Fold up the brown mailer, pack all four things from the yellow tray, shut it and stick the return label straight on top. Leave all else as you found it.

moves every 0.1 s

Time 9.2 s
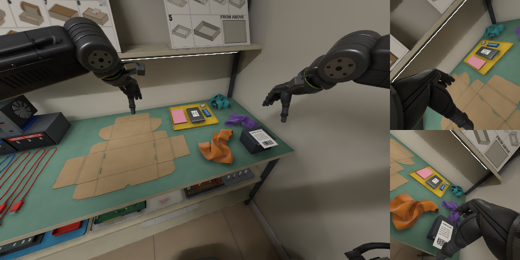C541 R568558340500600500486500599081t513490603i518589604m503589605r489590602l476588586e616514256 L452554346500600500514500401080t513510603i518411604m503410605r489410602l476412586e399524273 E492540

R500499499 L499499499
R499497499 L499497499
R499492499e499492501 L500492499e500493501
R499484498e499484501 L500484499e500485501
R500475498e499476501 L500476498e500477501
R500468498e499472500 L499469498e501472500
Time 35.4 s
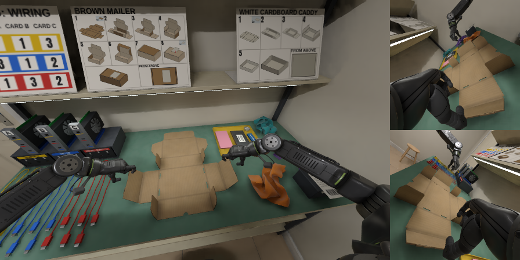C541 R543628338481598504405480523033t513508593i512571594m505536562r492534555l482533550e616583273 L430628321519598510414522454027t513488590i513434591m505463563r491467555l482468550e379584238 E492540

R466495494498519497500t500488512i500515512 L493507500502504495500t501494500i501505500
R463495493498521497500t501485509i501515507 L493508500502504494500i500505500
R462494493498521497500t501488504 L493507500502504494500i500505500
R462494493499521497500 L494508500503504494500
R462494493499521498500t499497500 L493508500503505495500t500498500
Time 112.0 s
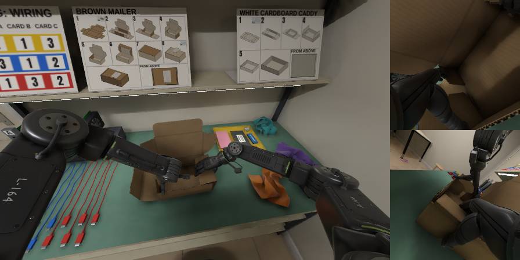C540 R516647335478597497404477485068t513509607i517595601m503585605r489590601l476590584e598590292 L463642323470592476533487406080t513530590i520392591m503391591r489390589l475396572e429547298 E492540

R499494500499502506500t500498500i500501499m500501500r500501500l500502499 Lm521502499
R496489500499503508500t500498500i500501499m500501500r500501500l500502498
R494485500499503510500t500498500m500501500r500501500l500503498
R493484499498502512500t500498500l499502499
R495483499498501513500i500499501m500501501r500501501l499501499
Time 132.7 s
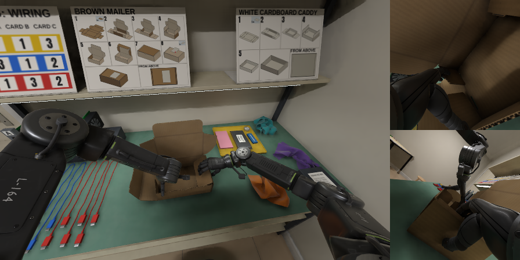C541 R515645334452587495413451492048t513509604i518569606m503570605r489570602l477571592e598599283 L462642322469592477532487406080t513530590i520392591m503391592r489390589l475396572e428547297 E492540

R495508499502500479500
R495508499502500479500e497482518
R495507499502500481500e496483517
R497504499502500487500
Rt500501501
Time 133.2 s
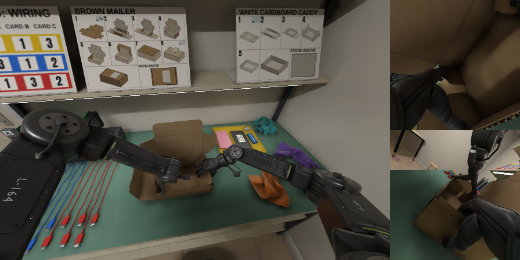C541 R514648334476597498403475491048t513510604i518570606m503570605r489570602l477571592e598592289 L463642322469592477532487406080t513530590i520392591m503390592r489390589l475396572e428547297 E492540

Li478505499
Rm501499500
Rt500499500 Lm520505499
Rt500500499i500499500m501500500r500499500
R500501500t500504500i500495500r500495500l500496500 Li478505499
R502501500t500505500
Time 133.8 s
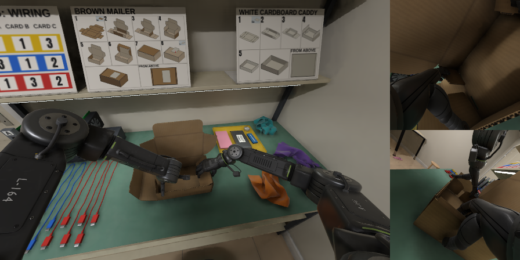C541 R514648334476597498403476491046t513511605i518568606m504570605r489568602l477569592e598591290 L463642322469592477532487406080t513530590i520391591m503391592r489390589l475396572e428547297 E492540

R503501500500499499500t500505500i500501500m499500500r500495500 Lm520504500
R504501499i500499500m499499500l500497500 Lt502498501
R504501499500499499500t500507499i500497500m500497500r500499500
R504501499500499499500t500513498i500492499m500495499r500498500l500497500
R504501499500499499500t500512498i500492499m500494499l500497500
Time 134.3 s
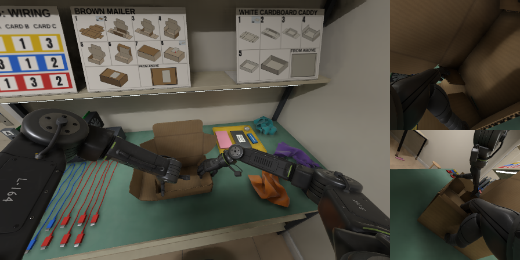C541 R516649334477597498403477490035t513518604i518565606m504567605r489566602l477565592e598591289 L463642322469592477532487406080t513530590i520392591m503391592r489390589l475396572e428547297 E492540

R503501500500499499500t501511498i500492499m500494500l500496500
R503501500500499499500t501509498i500493499m500495500r500498500l500496500
R503501499t501508498i500493499m500496500l500496500
R503500499500499499500t501508498i499494499m500496499l500496500
R504501499500499498500i499495499r500499500l500496500 Lt502497503
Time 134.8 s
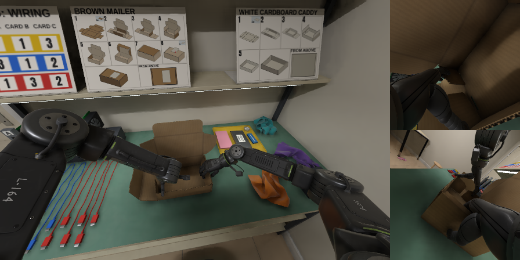C541 R518649334479598497403478488019t513527603i518557605m503560604r489563602l477559592e598591289 L462642322469592477532487406080t513530590i520392591m503391592r489390589l475396572e428547297 E492540

Rt501506499i500495499m500497500r500499500
Ri500495499
Rm500498500r500499500
Rt500504499i500495499m500498500r500499500l500498500
Rt500505499m500498500
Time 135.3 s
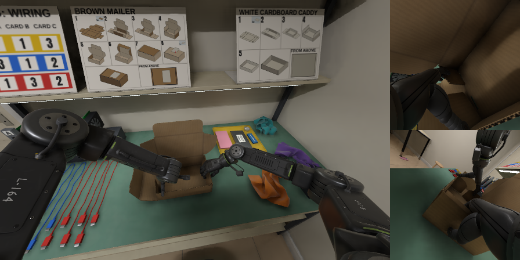C541 R518650334480598497403480487012t513530602i517554604m503556604r489562602l477557592e599591289 L463642322469592477532487406080t513530590i520391591m503391592r489390589l475396572e428547297 E492540

Ri500495499m500498500r500499500
Rr500499500l501498499
Rt500505499i500495499m500498500
Rt500506499r500499500 Lt503498502
Ri500495499r500499500l500499500
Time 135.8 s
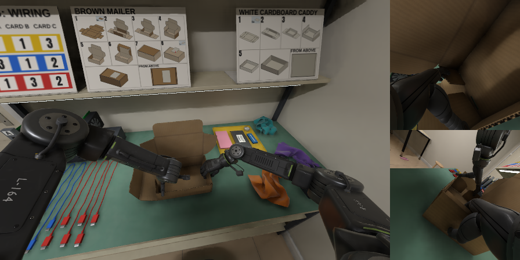C541 R518650334480598497403480487010t513531603i518553605m503554605r489560602l477556591e598591290 L463642322469592477532487406080t513530590i520391591m503391592r489390589l475396572e428547297 E492540

Rt500506498i500494499m500498499
R500502499500500499500t500507498m500497499r500499500
R499506499501500497500
R499510499501500495500r500499500
R499514499501501494500
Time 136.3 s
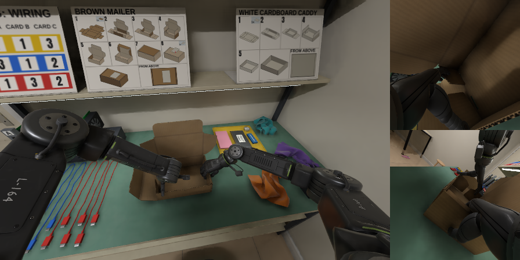C541 R518650334483599498402483487008t513532603i518552605m503553604r489559602l477556591e598591290 L463642322469592477532487406080t513530591i520391591m503391592r489390589l475396572e428547297 E492540

R499514499501501494500t501507498r500499500
hold
Rr500499500
Rl500499500
Rr500499500 Lt502498501
hold
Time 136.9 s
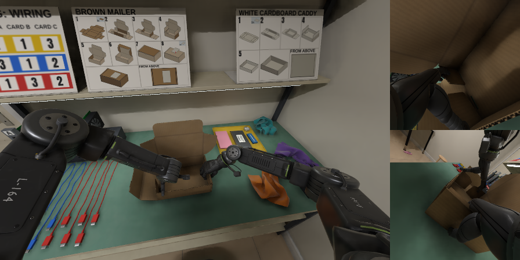C540 R519652334489599500401489488007t513531603i518549604m503551604r489557602l477555591e597590292 L463642323470592477532487406080t513530590i520391591m503390592r489390589l475396572e428547298 E492540

Rt502512496i500496499m500498500r500498500l500499500
Rt504523489i499489496m500495498r500497499l501498500
Rt505532481i499484493m500492497r501495499
Rl501497500 Lt501497502
Rt505532481i499483493m501492497r500497500
Rr500498500l500498500
Rt505532480i498483492r500497500
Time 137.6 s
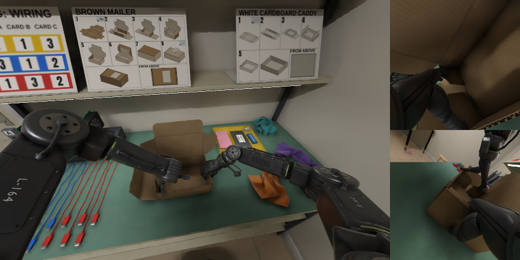C540 R519652335489599500401489487003t513533603i519548605m504549604r490551601l477552592e597590292 L463642323469592477532487406080t513530590i520391591m503390592r489390589l475396572e428547298 E492540

R499507498498500501500l500498499 Li478505498
Rr500497499
R499505498
R500503498 Lm520505501
R500501498
R499500498
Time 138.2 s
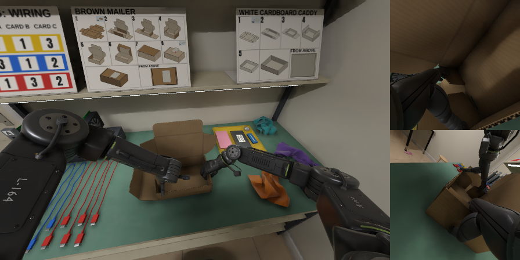C541 R519652334489599500401489487003t513533603i519548604m504550604r490551601l477552591e597590291 L463642322469592477532487406080t513530590i520392591m503390592r489390589l475396572e428547297 E492540

Ri498482491r500497499l500499500 Lt501497503i478505499m520506500
R499500498
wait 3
Lt502497503
hold
Lt503497502
hold
hold
Rt505527485i500486493m499494497r500498500
Rt504522489i500489495m499496498r500499500
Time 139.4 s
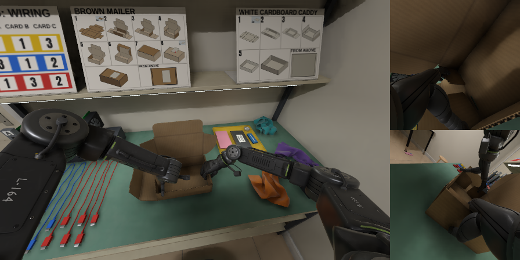C541 R518652334489599499401489487004t512533603i517548604m503549604r489551601l476552591e597590291 L463642322469592477532487406080t513530590i520392591m503391592r489390589l475396572e428547297 E492540

Rt503518492i500491497m500497499
R499501499t503516493i500492497m500498499l501500500
R499504499t502514494i500493497
R499507499t502513495i500494498m500498499
R500510499t502512495i500495498m500499499l499500500
R500513499t502511496i500496499r501500500l499501500
R500516499i499496498 Lm520505500
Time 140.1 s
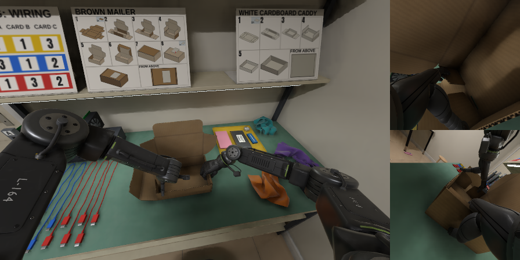C540 R518653334489599499401489487005t512531603i518548604m503550603r489551601l476553591e597591292 L462642323469592477532487406080t513530590i520391591m503391592r489390589l475396572e428548298 E492540

R500518499t502511497l501500500
R501518499m500500501
R501517499t501511496i500497499l501500500
hold
hold
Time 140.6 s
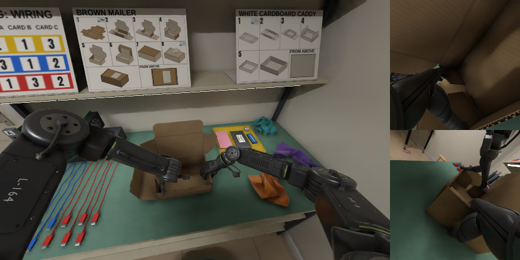C540 R518654335489599501401489488006t513530604i517547604m503550604r490551601l476553591e596591292 L463642323470592477532487406080t513530590i520391591m503391592r489390589l475396572e428548298 E492540

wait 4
Rt501512497 Lt501497502
hold
hold
Rt501506498i500499500
Rt500500499i500501500l501500500
Rt500499499m500501500r500501500l500501500
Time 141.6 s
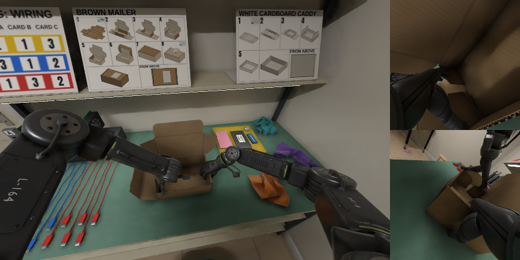C540 R518654335489599501401489487009t513528604i518548604m503550604r490551601l476553591e596591292 L463642323470592477532487406080t513530590i520391591m503391592r489390589l475396572e429548298 E492540

Rt500499500i500502500m500502500r500502500l500502500 Lm519505500
Rt500499500i500503500m500503500r500503500l500503500 Lt500497503
Rt500498500i500503500m500504500r500504500l501504500
Rt500493500i500508501m500508500r500508500l501508500
Rt500491501i500509502m500508501r500507501 Li478506499
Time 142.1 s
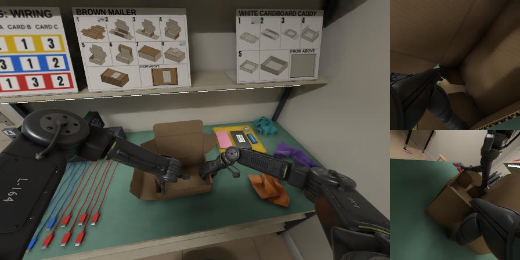C540 R518654335488599501401489487016t513525604i518552604m503555604r490556601l475558591e596592292 L463642323470592477532487406080t513530591i520391591m503391592r489390589l475396572e429548298 E492540

Rt500490501
Rt500490501i500504501r499502500
Rt500490501i500502500l502501500
Rt500489501
R504511498t500489501i500501500
R504507498t500489501 Lt501498502i477506500
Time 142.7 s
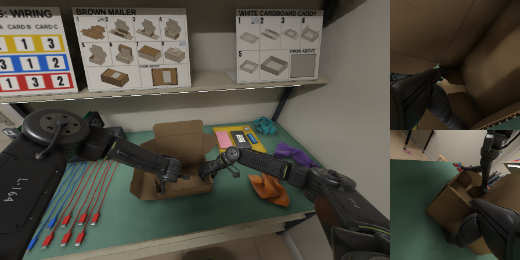C540 R518654335488599501401489487028t512519604i518560605m503560605r489561602l476562591e597592292 L463642323470592477532487406080t513530591i520391591m503391592r489390589l475396572e429548298 E492540

R504502499t501489501
R504497499t501491501
R504490499498500501500 Lt501498501
R503480499t500502501e507489501
R501470499499500503500t500507500
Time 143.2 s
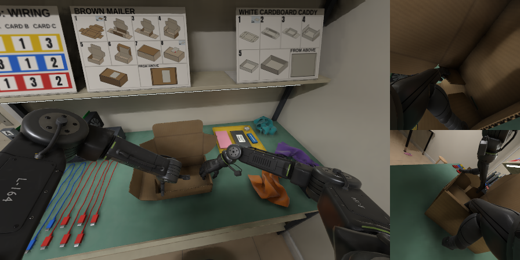C541 R519651334489599499401488487038t513510605i518560606m503560605r489561602l477563591e598590291 L463642322469592477532487406080t512530590i520392592m503392592r489390589l475396572e428547297 E492540

R499462499499500503500 Li478505498
R501460500499500503500t500505499 Lm519503499
R503461501 Lt502498502
R508469503500500501500
R512479505500500499500 Lt503498502
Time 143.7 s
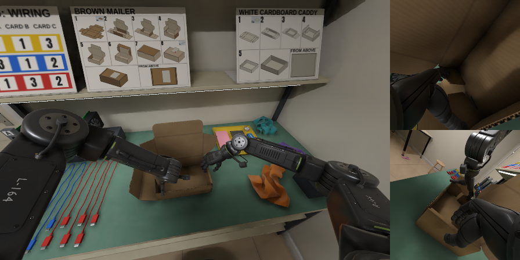C541 R520635334485599498402485488030t513518604i518560606m503560605r489561602l477563591e602584291 L463642322469592477532487406080t512530590i520391591m503391592r489390589l475396572e428547297 E492540

R512489505
R508495503
R503499501500500499500
hold
hold
Lm519503499
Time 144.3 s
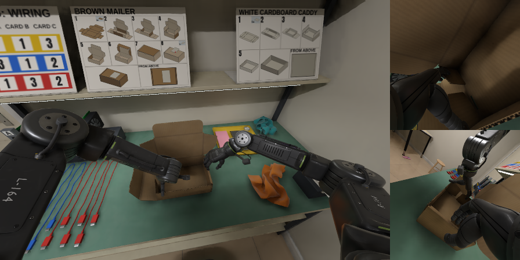C541 R523633335487599498402487488030t513518604i518560606m503560605r489561602l477563591e603582290 L462642322469592477532487406080t512530590i520391591m503391592r489390589l475396572e428547297 E492540

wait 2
R499504499
R499508499
R499510499
R499509499500500501500 Lt503497502
R499508499
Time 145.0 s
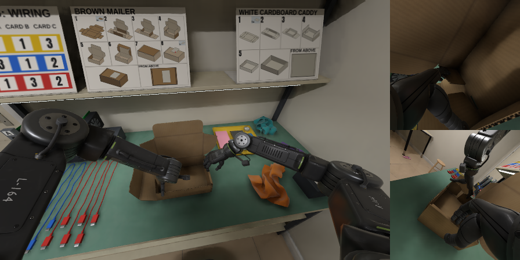C541 R523635335486599498402486488030t513518604i518560606m503560605r489561602l477563591e603583290 L462642322469592477532487406080t513530590i520391591m503391592r489390589l475396572e428547297 E492540

R500510499
R500512499
R500513499m500501502
R501513499i500501500m500502503
R501513500
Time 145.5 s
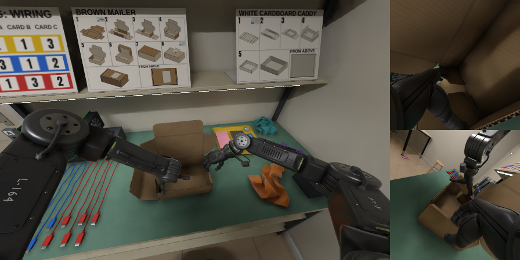C540 R523636336484599499402484488029t513518604i518560605m503559603r489561602l477563591e603584291 L463642323470592477532487406080t513530590i520391591m504390592r489390589l475396572e428548298 E492540

Rm500503504
hold
Rm500503505 Lm519504500
hold
Ri500502501m500504506
Li478507500
R501508499 Lt502497502
R501500499m499505506
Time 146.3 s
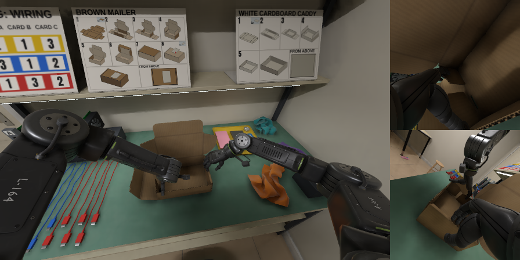C540 R523636336483599499402483488030t513518604i518561606m504560604r489561602l477563591e603584291 L462642323470592477532487406080t513530590i520391591m504390592r489390589l475396572e428548298 E492540

R495493498499501496500e499492505 Lm518504500
R484486496500501495500e494491510 Lt501497503
R468484494500502494500i500499500e486491517
R452483491501502493500m500499498 Li478506500
R443492489501503493500m500497496
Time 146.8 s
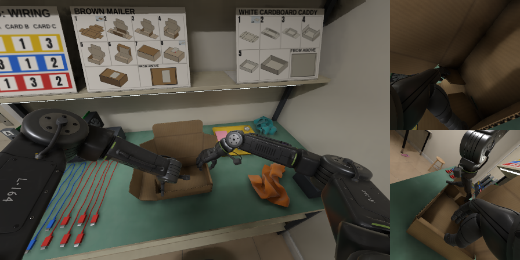C541 R512631334491600499401491490032t513518604i518561606m503563608r489561602l477563591e599581294 L462642322469592477532487406080t512530590i520392591m503391592r489390589l475396572e428547297 E492540

R438503489501502495500
R445519491 Lt503497502
R458536493
R474548495
R487553497500500500500e481523497
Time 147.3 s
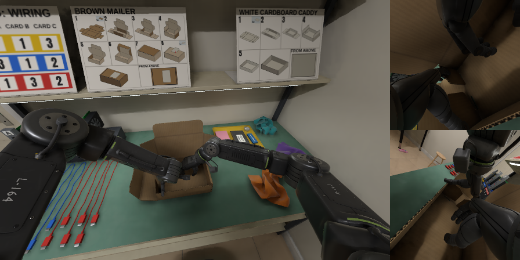C541 R495640331495600499401495491031t513518604i518561606m503561605r489561602l477563591e584587301 L463642322469592477532487406080t513530590i520392592m503391592r489390589l475396572e429547297 E492540

R495548498 Li478506499
R499538498
R500525499
Lm518503499
hold
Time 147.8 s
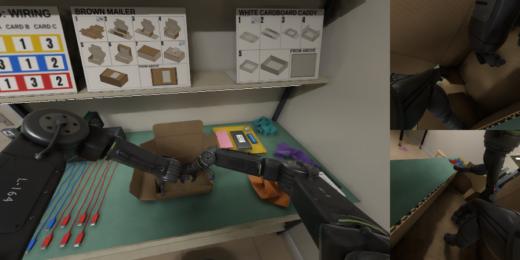C540 R493654331495600500401495491031t514518604i518561606m503561605r489561602l477563591e580593300 L462642322469592477532487406080t513530590i520391591m504391592r489390589l475396572e428547297 E492540

Rt499500501
Rt498500501
Li478506499
L499501499
L500496499
L501489498e504491500
Rt497499501 L502480497
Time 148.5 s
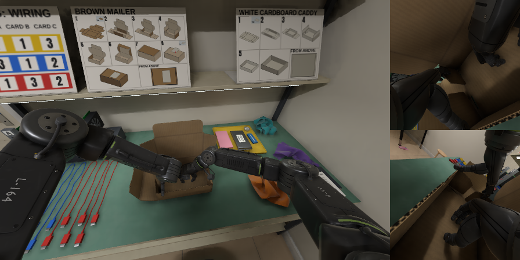C541 R493653331496600499400496491030t515518604i518561606m503561605r489561602l477563591e580593300 L463641322470592476532486406080t514529591i521392591m505391592r489390589l475396572e428547297 E492540

L503472497t502498502i477506499
Rt495499501 L503466495t500500501m515501498
R501507498 L501464496t498502499m515499497e501471494
Rt496499500 L501473496t498503498i490502500m507497498e503475495
L500486498i499500500m500497498
